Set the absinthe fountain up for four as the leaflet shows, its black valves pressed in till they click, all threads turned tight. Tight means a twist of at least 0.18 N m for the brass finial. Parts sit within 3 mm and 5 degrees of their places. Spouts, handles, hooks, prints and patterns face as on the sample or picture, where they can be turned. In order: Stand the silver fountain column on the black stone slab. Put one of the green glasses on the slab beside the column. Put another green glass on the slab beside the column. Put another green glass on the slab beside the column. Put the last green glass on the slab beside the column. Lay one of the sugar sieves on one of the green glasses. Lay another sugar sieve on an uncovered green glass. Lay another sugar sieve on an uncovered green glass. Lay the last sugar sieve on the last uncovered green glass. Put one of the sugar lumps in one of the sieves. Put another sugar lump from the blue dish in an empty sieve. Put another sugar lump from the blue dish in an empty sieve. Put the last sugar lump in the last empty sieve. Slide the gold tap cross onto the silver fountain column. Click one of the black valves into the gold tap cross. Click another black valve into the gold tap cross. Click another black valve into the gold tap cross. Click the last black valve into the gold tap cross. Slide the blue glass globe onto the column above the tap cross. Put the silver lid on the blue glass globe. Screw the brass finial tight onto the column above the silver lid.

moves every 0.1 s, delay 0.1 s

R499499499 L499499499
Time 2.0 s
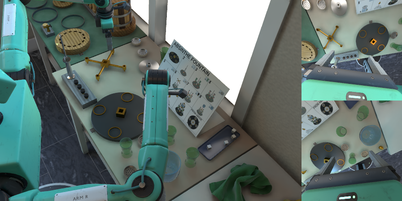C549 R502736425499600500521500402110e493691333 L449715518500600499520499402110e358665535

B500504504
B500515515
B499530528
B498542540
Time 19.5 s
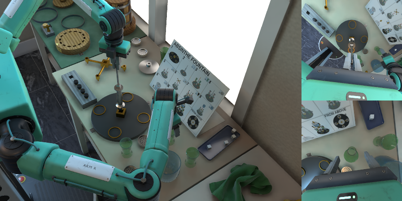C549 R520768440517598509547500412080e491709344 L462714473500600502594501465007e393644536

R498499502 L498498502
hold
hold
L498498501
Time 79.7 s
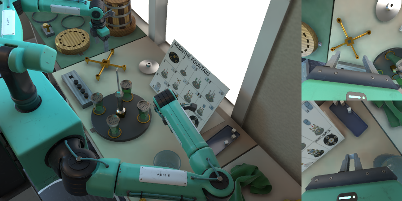C549 R526767436534594503510500401015e545714348 L435753555499600501562501421074e341686546

R451485507500507500500e501482541
R451486508500507500500e499463545 Le503499500
R451486507500508500500e495456547
R451487507500508501500e490461548
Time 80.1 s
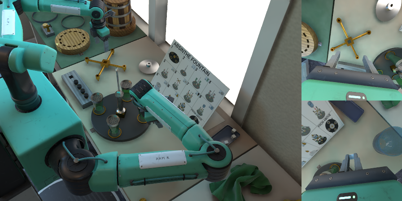C549 R505761440535594500499500400015e545706366 L435754555499600501562501421074e342686546

R450488507500507501500e486465549
R450490507500507501500e481465550
R450492507500507501500e478474550
R450495507500508501500
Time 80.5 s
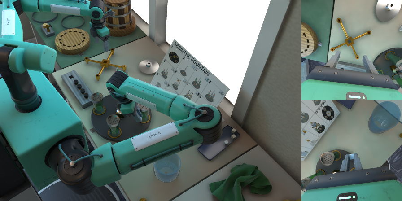C549 R483756443534594496488500401015e538689387 L434753555499600501562501421074e342686546

R451498507500507501500
R454500507500505500500e472490545
R463502505e473482535
R474506503e480491524
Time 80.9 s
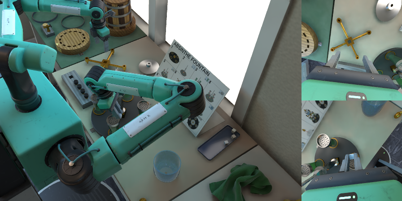C549 R462755446534594492479499402015e526684409 L435754555499600501562501421074e342686546

R485507501
hold
R499500499
hold
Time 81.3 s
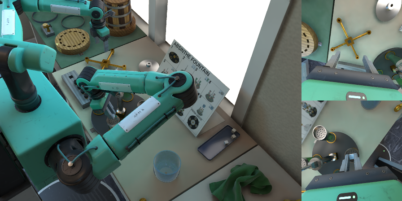C549 R456757447533594492479499402015e520682416 L434753555499600501562501421074e342686546

hold
R500505499
R500510499
R500511499
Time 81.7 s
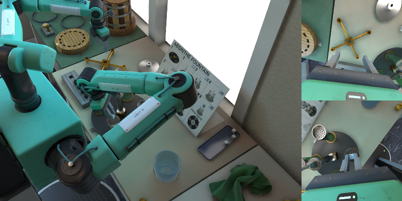C549 R456758447533594493479499402015e520682416 L434753555500600501562501421074e342686546

R500510499
R500509499
R500508499
R500505499
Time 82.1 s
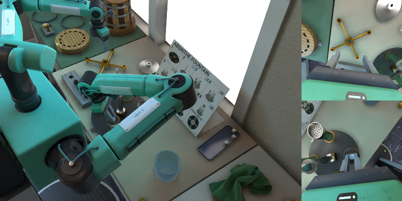C549 R456764447533594492479499402015e520685417 L434753555499600501562501421074e342686546

hold
hold
R499500498500500500506
hold
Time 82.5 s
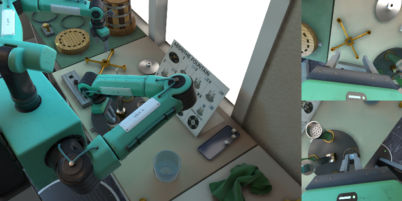C549 R456765447533594492479499402018e520686418 L434753555499600501562501421074e342686546

R500499499
hold
R501494499
R502486498501500501500
R510484496501499502500
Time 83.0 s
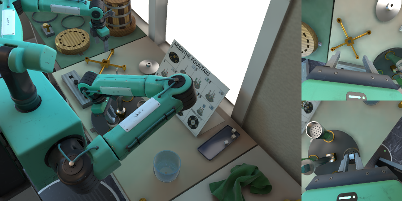C549 R456764447533594492479499402021e520686417 L434754555499600501562501421074e342686546

R524487493500497503500
R537493491500495503500
R545501489500495504500
R548506488500495504500
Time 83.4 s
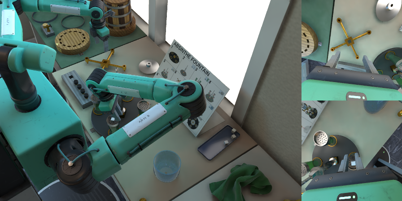C549 R466759446530595494484499401021e529684405 L434753555500600501562501421074e342686546

R549507489500495504500
R548508489500495503500e519507447
R548508489500495503500
R548508489500495504500
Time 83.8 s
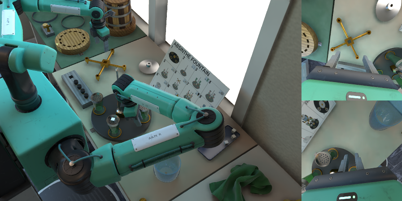C549 R488762441524597496491498400021e540688381 L435753555499600501562501421074e341686546

R548509489500495504500
R549509489500495503500
R548509488500494504500
R548508489500494504500
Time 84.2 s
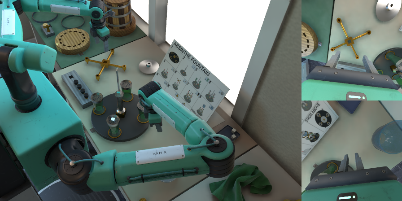C549 R507766438519598497498498400021e544692360 L434753555499600501562501421074e341686546

R548508489501495503500e499507469
R548509490501495503500e498504476
R549508490500495504500e498506481
R549507491500495504500
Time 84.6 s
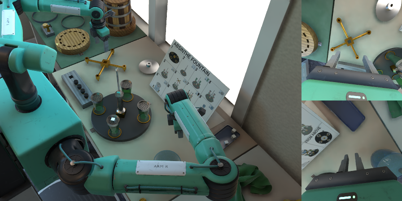C549 R531771433512599499508498400021e544696345 L435753555499600501562501421074e341686546

R548508491500495503500
R548508491500495503500
R549508493500494504500
R549506495501494504500
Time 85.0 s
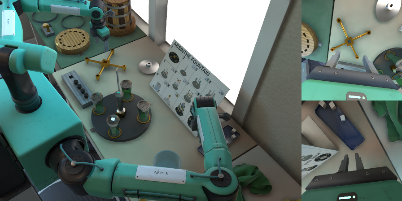C549 R553775430506600499515498401021e544699339 L435753555499600501562501421074e341686546

R549505497501495503500
R545502505500496502500
R537498518500497501500e504500534
R525500522500498501500
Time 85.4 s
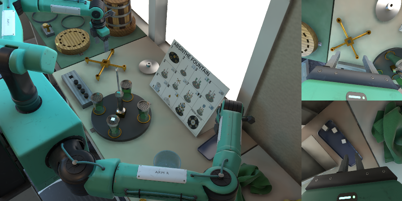C549 R575778430500600500523500403021e544703343 L435753554499600501562501421074e341686546

R512507516
R504511508500500499500
hold
hold
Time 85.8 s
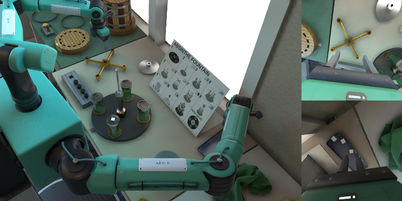C549 R582780437499600500525500403021e545704354 L435754555499600501562501421074e341686546

hold
hold
R499506500500500500507
R498514499
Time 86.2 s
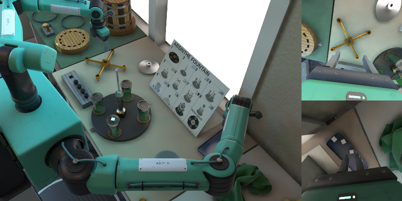C549 R582781437499600500524500403021e545704354 L435753555499600501562501421074e341685546

R499519499
R500520499
R499517499
R499512499
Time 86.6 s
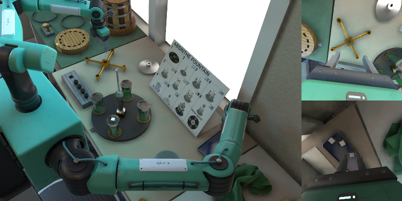C549 R582788437499600500524500403028e545708355 L435753555499600501562501421074e341685546

R499505500
hold
R499499499
hold
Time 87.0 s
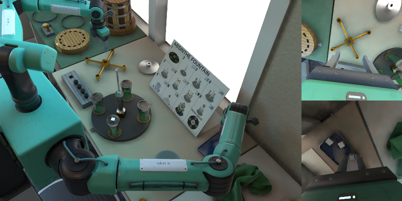C549 R582792437499600500524500403028e545709355 L435753555499600501562501421074e341685546

R500499499500500500485
hold
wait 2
R499498499
R499489499500501500500
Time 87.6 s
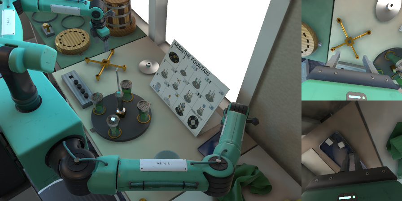C549 R582792437499600500524500403015e545709355 L435753555499600501562501421074e341685546

R499477499
R499465499500502500500
R499457499500503500500
R498451499500504500500
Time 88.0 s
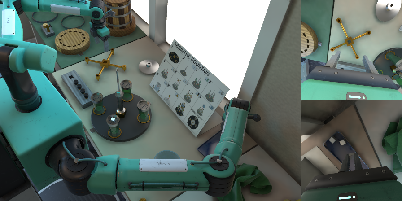C549 R582783437499600499523500403015e545706354 L435753555499600501562501421074e341685546

R496448500500504500500e499478500
R492448503500504500500e498477501
R485451506500504500500e498479503
R474460512500504500500e498482506
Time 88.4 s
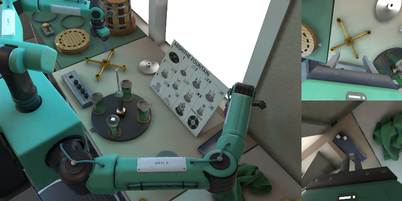C549 R581764437500600500518500402015e545696352 L435753555499600501562501421074e341686546

R464471517500504500500e498485509
R457484521500504501500e499490514
R455495523500504501500e499494515
R454501524500504500500
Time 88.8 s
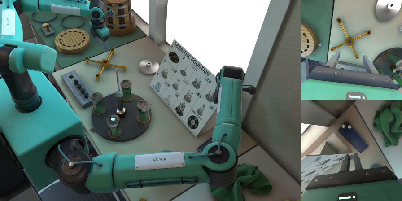C549 R568748444500600500511500401015e544689354 L435753555499600501562501421074e341686546

R453504523500504500500
R453505523500504500500
R454505524500504501500
R454504525501504501500
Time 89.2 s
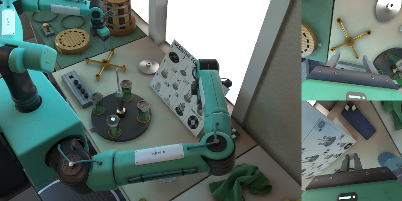C549 R545749455500600499504499400015e543687362 L435753555499600501562501421074e341686546

R454504524501504500500e495496531
R454503524500503500500
R454501525500503500500
R454501526500504500500
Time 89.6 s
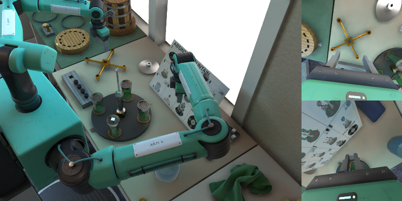C549 R525751466500600500498500400015e541686375 L434753555499600501562501421074e341686546

R455501526501504501500
R456501526501504501500
R456501526500504500500e484496539
R455501527500504500500
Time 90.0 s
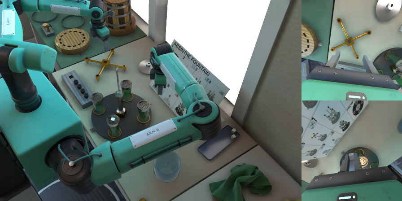C549 R504752478499600500492500400015e536685391 L434753555499600501562501421074e341686546

R455500527501504500500
R456501526501504500500
R457502526501503500500
R459504525500502500500
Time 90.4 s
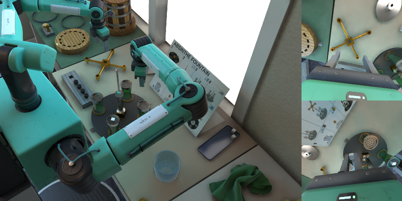C549 R485753490499600500486500401015e527684408 L434754555499600501562501421074e341685546

R463506523500502500500
R473510516
R485513508
R495509502
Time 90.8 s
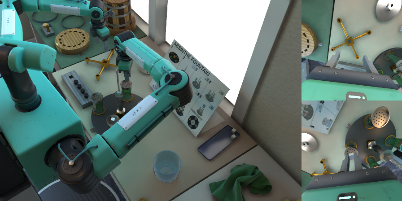C549 R470755500500600499483499401015e517686422 L434754555499600501562501421074e342685546

R499502499
hold
hold
R500504498e499501501
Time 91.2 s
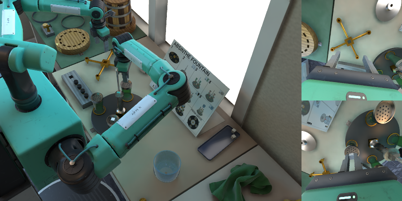C549 R467758501499600500483499401015e516688423 L435753555499600501562501421074e342685546

R500510498e499504502
R500511499
R500510499
R500510498
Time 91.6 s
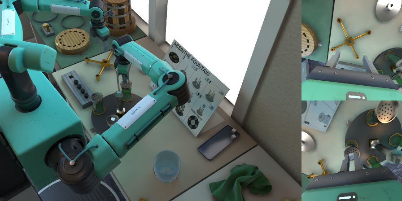C549 R467762501499600500483500401015e516689423 L434753555499600501562501421074e342686546

R499508498
R499504499
hold
hold
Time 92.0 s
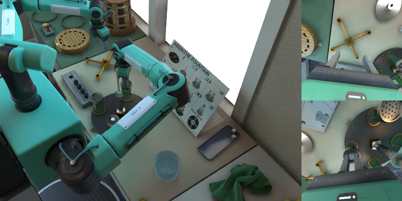C549 R467766501499600500483499401015e516691424 L434753555499600501562501421074e342686546

R500499498
hold
R500499498501500500506
R500499499
R500499499500500500500
hold
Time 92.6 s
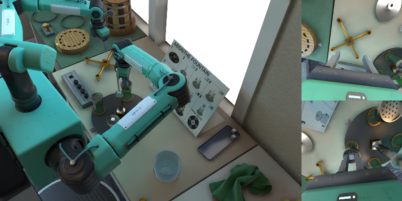C549 R467766501499600500483500401021e516691424 L434753555499600501562501421074e342686546

R500494498
R501484498500499500500
R507477494500498500500
R517474489500496500500
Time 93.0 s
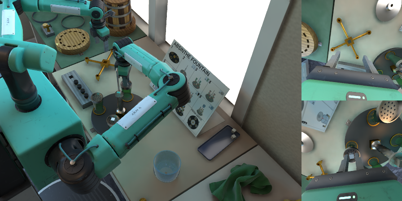C549 R467764501499600500484500401021e516689423 L434754555499600501562501421074e342686546

R529477483500494500500
R539484477500493500500
R544491473500493500500
R545496471500493500500
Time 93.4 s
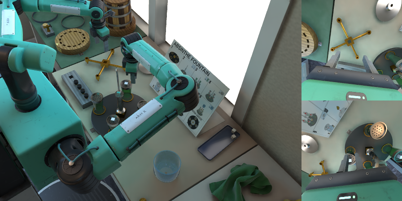C549 R477754496500600500491500400021e524685413 L434753555500600501562501421074e342685546

R544499469500493500500e521501464
R543502468499493500500e519501463
R542502468500493500500
R542503468500493500500
